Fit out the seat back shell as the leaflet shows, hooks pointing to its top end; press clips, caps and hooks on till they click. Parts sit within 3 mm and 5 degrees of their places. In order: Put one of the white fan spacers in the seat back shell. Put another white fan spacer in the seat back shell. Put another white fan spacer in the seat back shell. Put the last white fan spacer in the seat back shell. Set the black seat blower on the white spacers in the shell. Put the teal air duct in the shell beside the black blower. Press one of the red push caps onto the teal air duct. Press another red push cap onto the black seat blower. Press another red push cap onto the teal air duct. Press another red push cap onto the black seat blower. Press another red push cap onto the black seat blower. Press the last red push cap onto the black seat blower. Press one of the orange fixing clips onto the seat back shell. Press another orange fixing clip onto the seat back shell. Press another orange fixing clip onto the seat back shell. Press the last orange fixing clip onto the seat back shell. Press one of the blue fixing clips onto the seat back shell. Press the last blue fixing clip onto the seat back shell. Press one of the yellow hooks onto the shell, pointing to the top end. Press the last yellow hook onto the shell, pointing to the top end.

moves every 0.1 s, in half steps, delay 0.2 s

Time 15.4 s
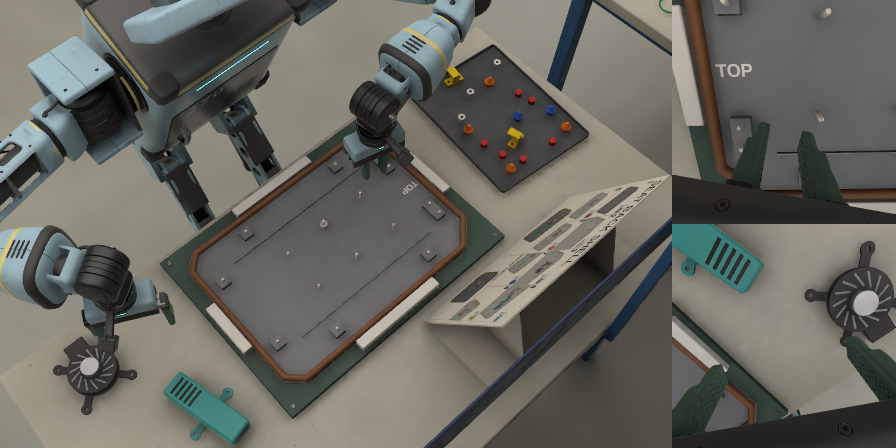C561 R402826379501600500403501475110e328782402 L508843471499600500411499454028e552776534

L579498572e501504607
L579500572e495510605
L579502572e488512600
L579500572e482510596
L578502571
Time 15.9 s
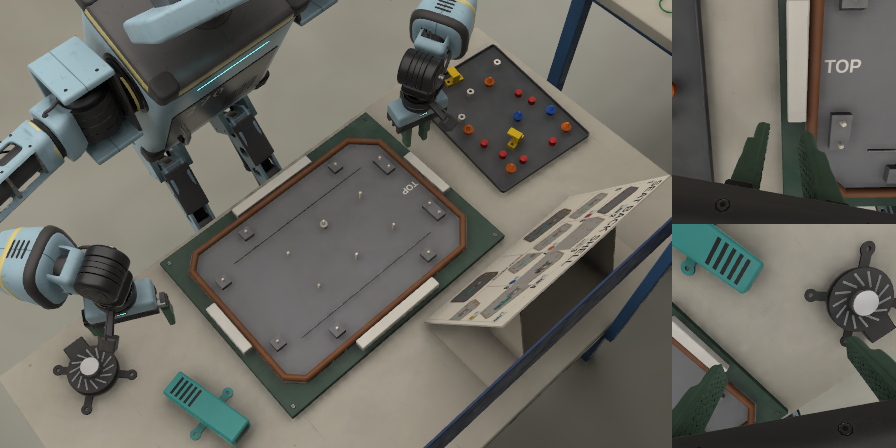C561 R402826379501600500403501475110e328782401 L528843488499600500411499454028e554778563

L573508568
L570510561
L556514549
L537520532
L516518516
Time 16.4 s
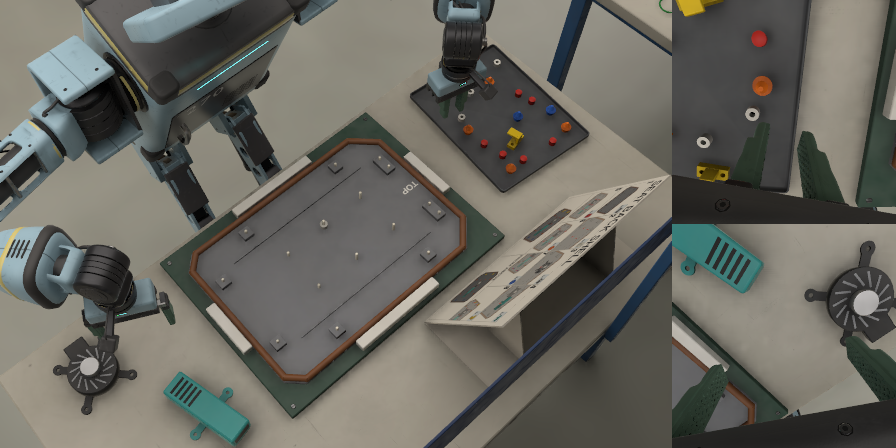C561 R402826379501600500403501475110e328781402 L548844507499600500411499454028e548781586

L507510504
hold
hold
hold
L500510500
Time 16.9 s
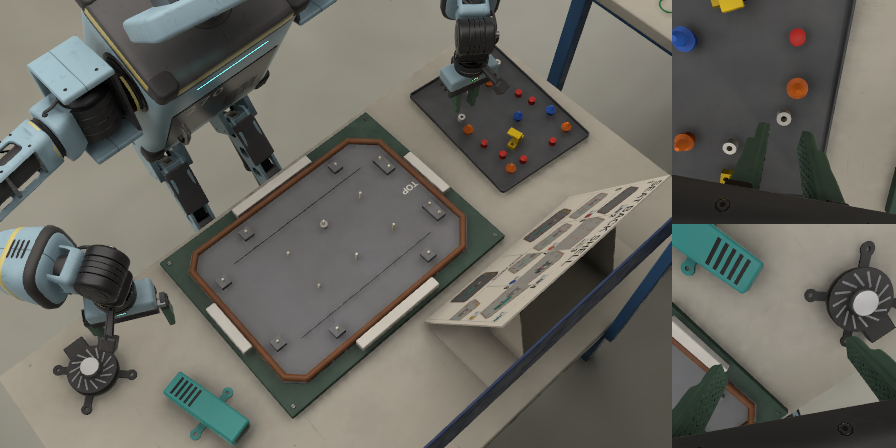C561 R402826379501600500403501475110e328781402 L555847513500600500411500454028e547782589

L500522500
L501534498
L502540497
L501536498
L500526500500500500472
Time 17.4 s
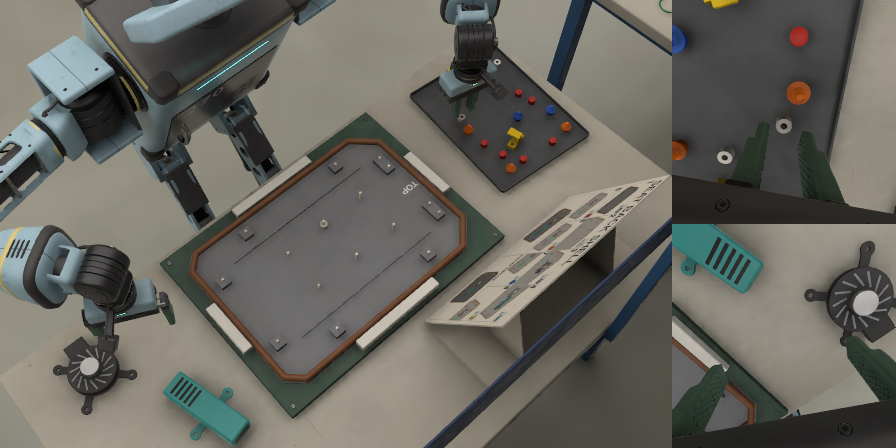C561 R402826379501600500403501475110e328781402 L555853513500600500411500454028e547783589

L500516500
hold
L500504500
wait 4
L500480500
L498456496
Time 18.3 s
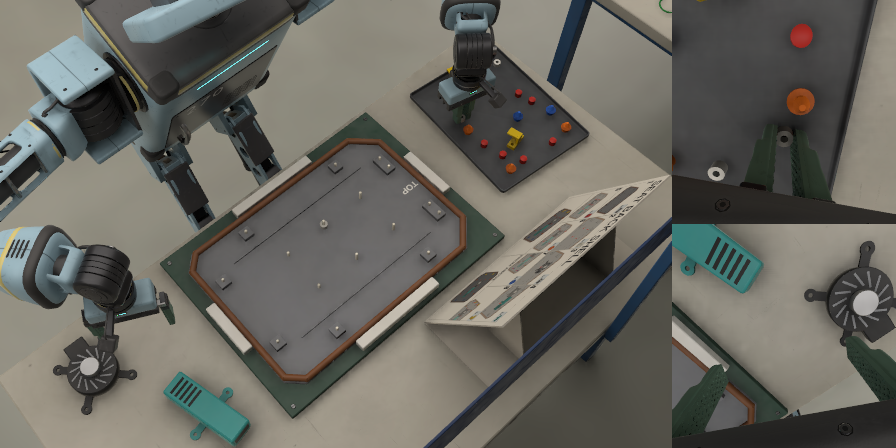C561 R402826379501600500403501475110e328781402 L555858513500600500411500454015e547785588

L487436479e506478487
L472434459
L457448435
L445470417
L439488411
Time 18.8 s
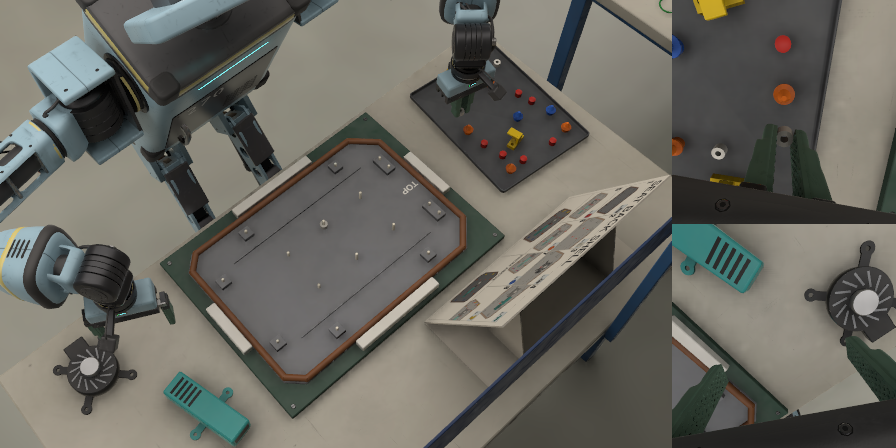C561 R402826379500600500403501475110e328782401 L553846508500600500411500454015e548781585

L437498407e521484401
L437500407e513484394
L437500407e505488388
L437500407e498494388
L437500407e492496393
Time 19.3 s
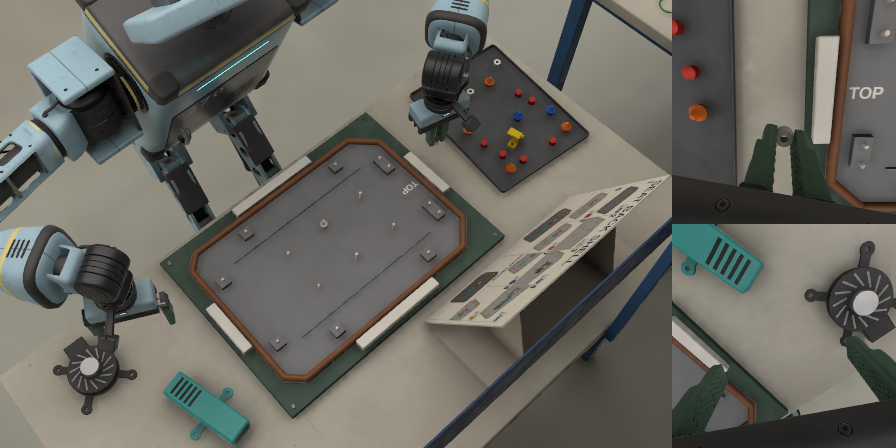C561 R402825379501600500403501475110e328782401 L537842485500600501411500454015e554777559

L439500408e483496392
L439500408e477496398
L437500407e467500394
L437500407e461502400
L437500410e455500405
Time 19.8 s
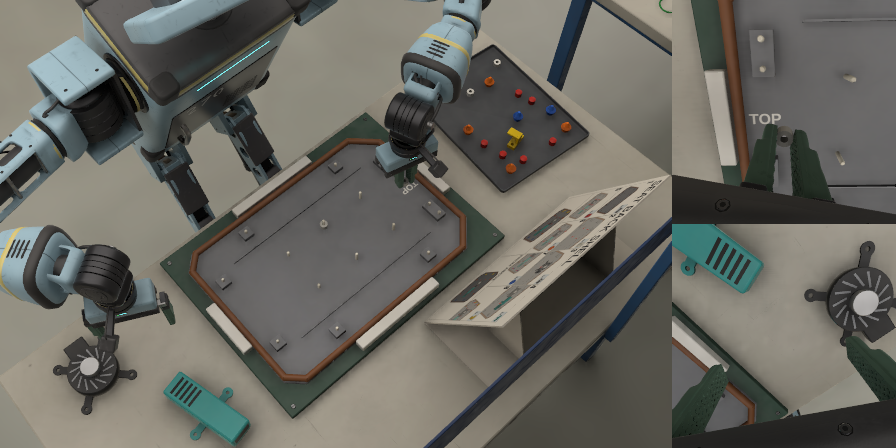C561 R402825379501600500403501475110e328782401 L520842460500600501411500454015e551775529

L439500411
L441502415
L447500424
L460500442
L473502461499500502500
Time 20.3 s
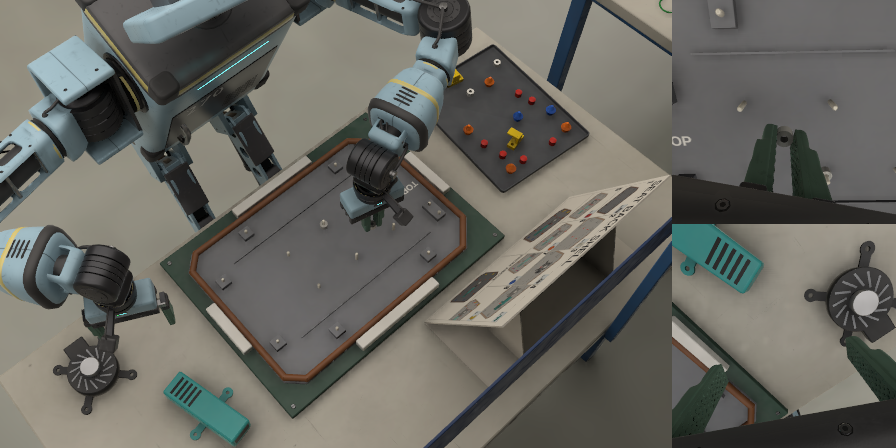C561 R402826379500600500403500475110e328782401 L503842436500600501411500454015e538776503

L489502481
hold
L500498500
hold
hold
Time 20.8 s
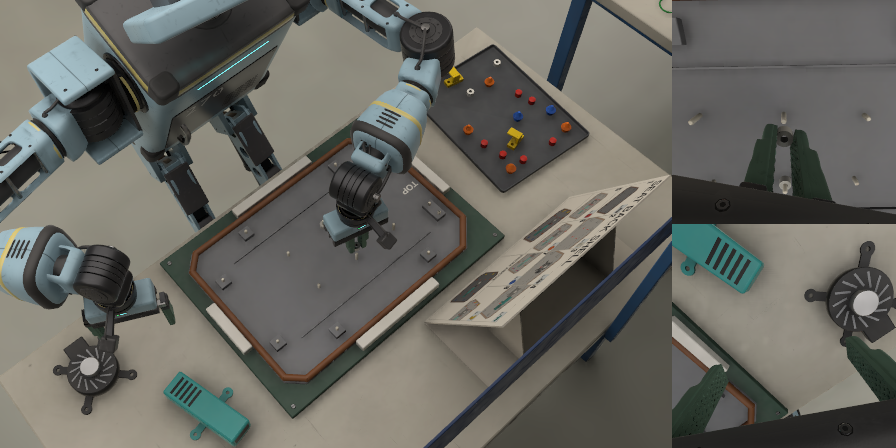C561 R402826379501600500403501475110e328782401 L497843426499600501411499454015e531778495

hold
L500512500
L502524501e498504496
L502530501e498506496
L500528500e498510496
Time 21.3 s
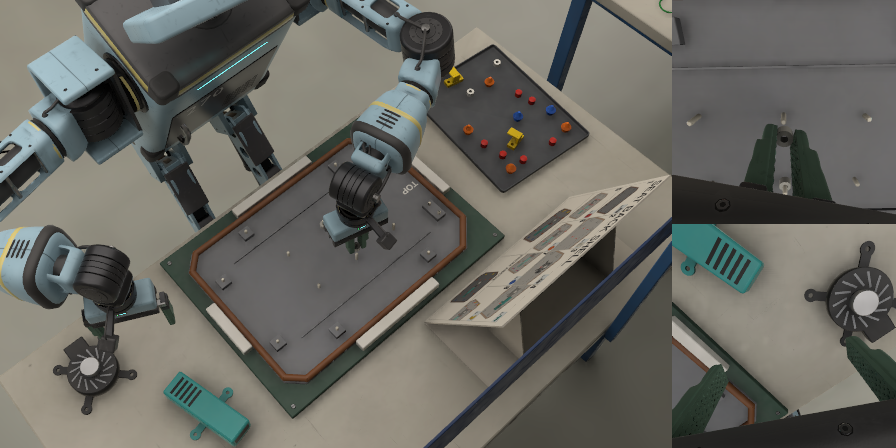C561 R402826379501600500403501475110e328782402 L497844427499600500411499454015e531778495

L500522500e499514497
L502516501
L502518501
L500522500
L500524500
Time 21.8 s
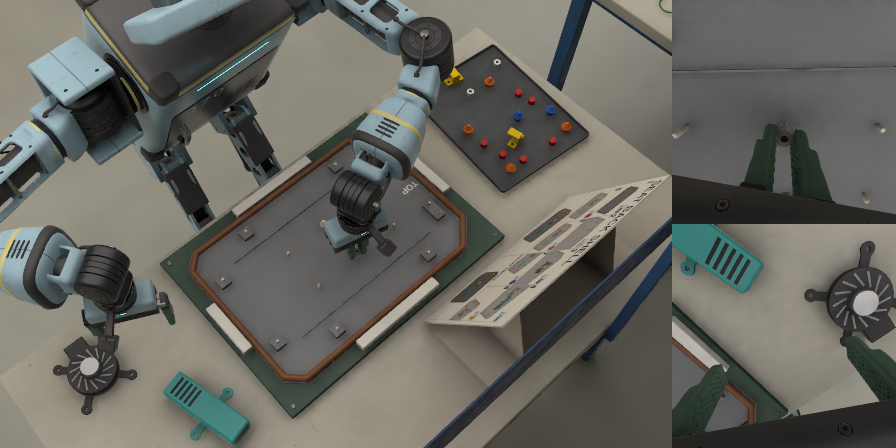C561 R402826379501600500403501475110e328782401 L497850427499600500411499454015e531781495

L500520500
L500512500
hold
hold
L500502500499500497514
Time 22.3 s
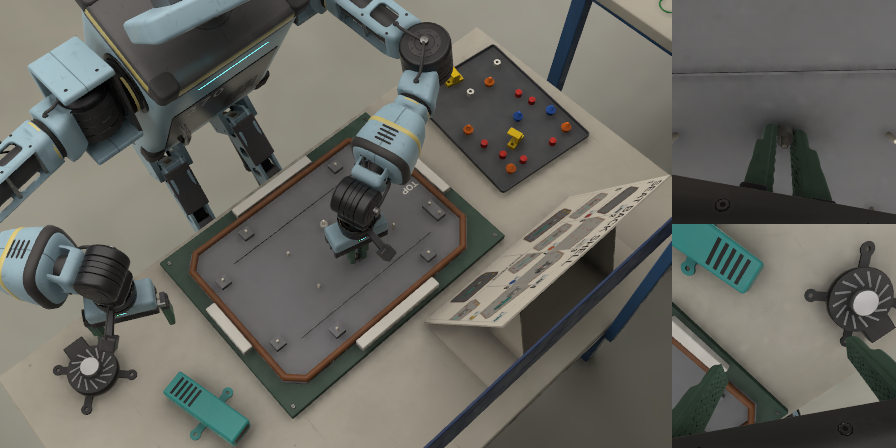C561 R402825379501600500403501475110e328782401 L497855427499600500411499454015e531784494

hold
L500502500500500500500
hold
L500486500
L500464500
L508450513
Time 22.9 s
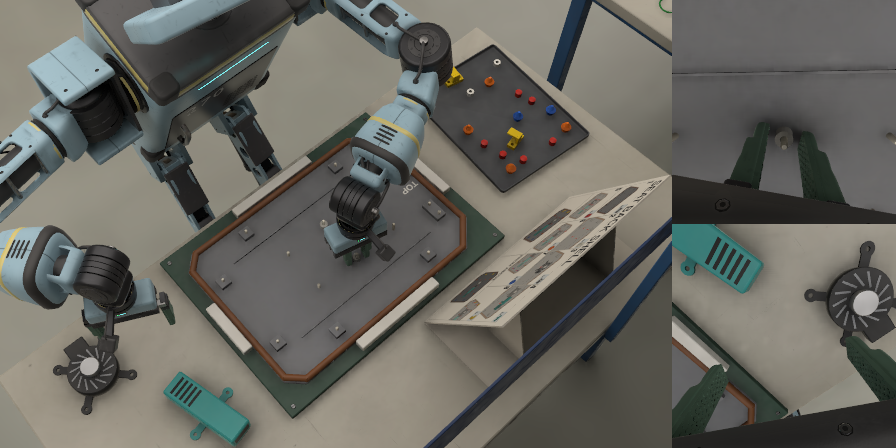C561 R402826379501600500403501475110e328782401 L497855427500600500411500454029e531784494

L524450540
L542460564e548468561
L550478579e554476574
L553492586e554486584
L556498588
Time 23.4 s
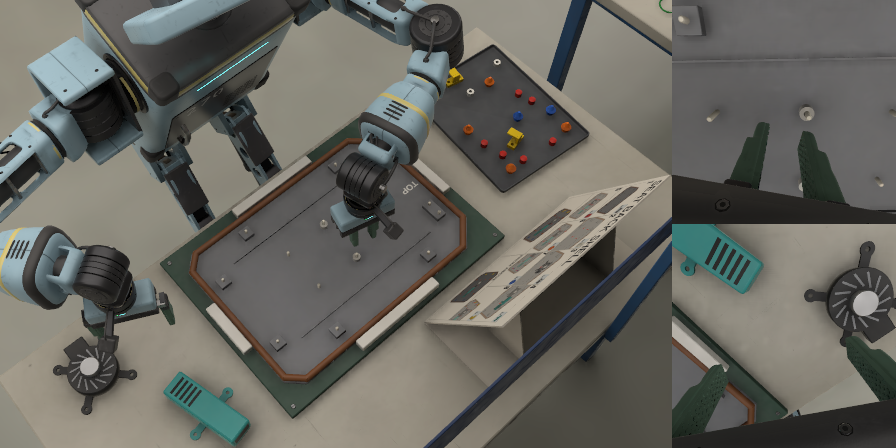C561 R402826379501600500403501475110e328782401 L502844434500600500411500454029e537777502

L556498588
L557500591
L557500591e531496600
L556500588e524496600
L556500588e518500603
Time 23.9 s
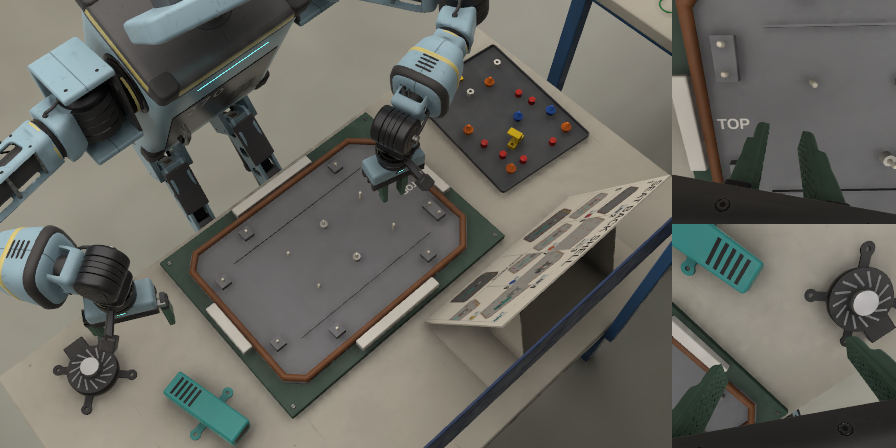C561 R402826379501600500403501475110e328782401 L517843458500600500411500454029e550776527

L555502590e510506603
L555500590e504506606
L555502590e497506606
L557502591
L558498589
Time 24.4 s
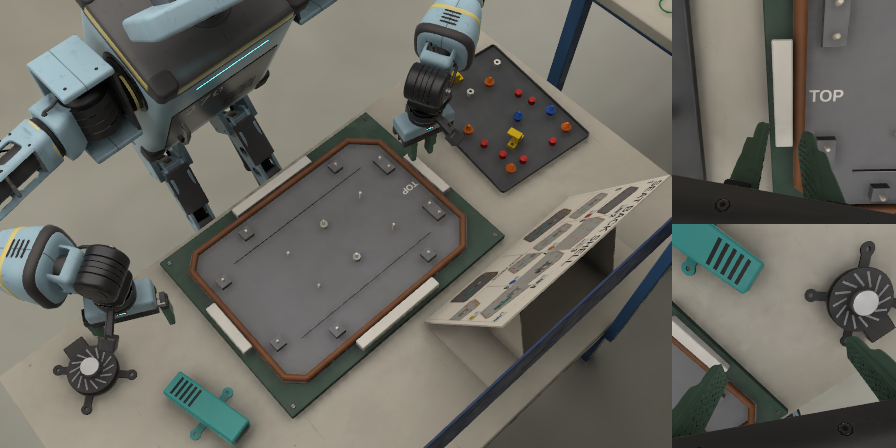C561 R402825379501600500403501475110e328781402 L532843482499600500411499454029e554776556

L557500591
L555500590
L554500589
L555502587
L553506583
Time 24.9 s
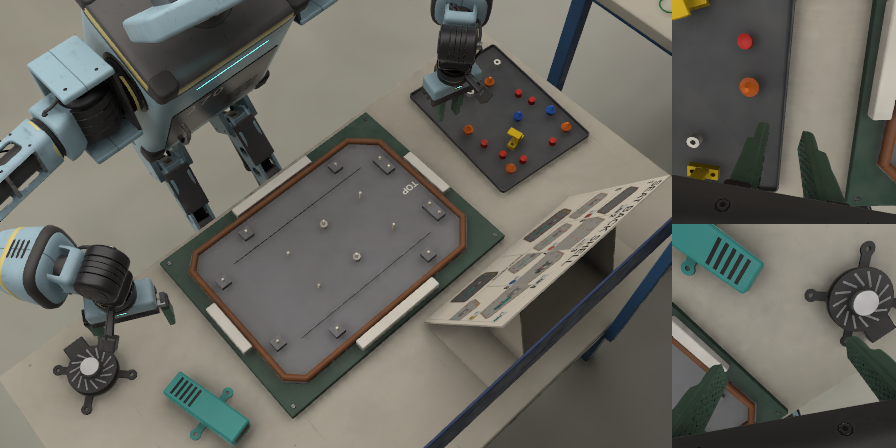C561 R402826379501600500403501475110e328781402 L547843507499600500411499454029e549780584

L549510578
L538516562
L525520538
L514518519
hold
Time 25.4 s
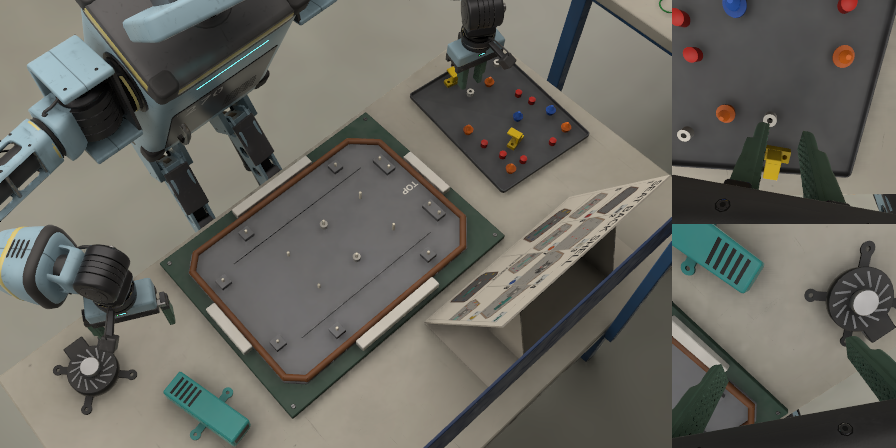C561 R402825379501600500403501475110e328781402 L560845528499600499411499454029e539784602

hold
hold
L500500500
L500502500
L500512500
L498522499
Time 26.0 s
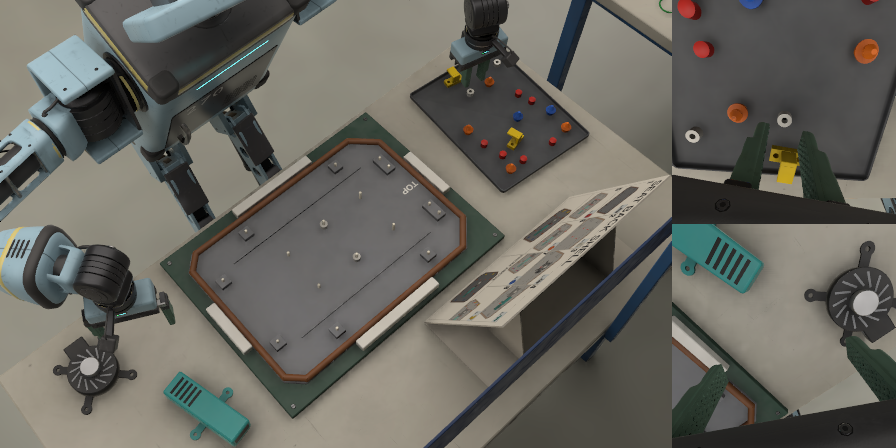C561 R402826379501600500403501475110e328781402 L562847530500600500411500454029e538784603

L498534499502498501500
L500540500
L500536500500500500500
L500526500500500500472
L500516500
